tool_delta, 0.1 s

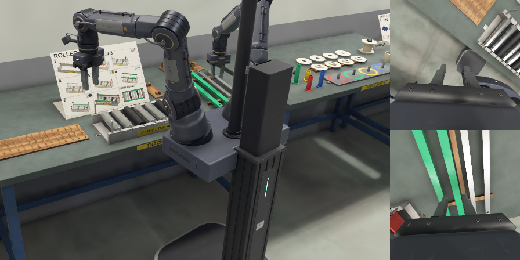R 164 866 2092, 0 100 0, 94 0 33, 34. L -325 649 1435, 0 100 0, 46 0 89, 43. Base. Camera 981, 3 49 87, 100 -6 0

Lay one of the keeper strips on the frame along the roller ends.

R531537520500500496500 L500500500 B500500500
